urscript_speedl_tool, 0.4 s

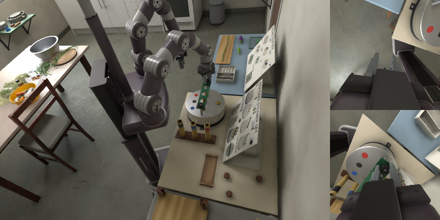R 83 919 1009, 0 100 -1, 87 0 49, 26. L -64 888 1171, 0 100 -1, -17 -1 -99, 36. Base. Camera 1116, -16 74 65, 98 21 0

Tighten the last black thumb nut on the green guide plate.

speedl(in_tool([0.000, -0.001, 0.001, -0.02, 0.01, 2.24]), a=5) # right
rq_move(255) # right
speedl(in_tool([0.000, 0.000, 0.000, 0.00, 0.00, 0.00]), a=5) # left
rq_move(158) # left
set_base([0.000, 0.000, 0.000])
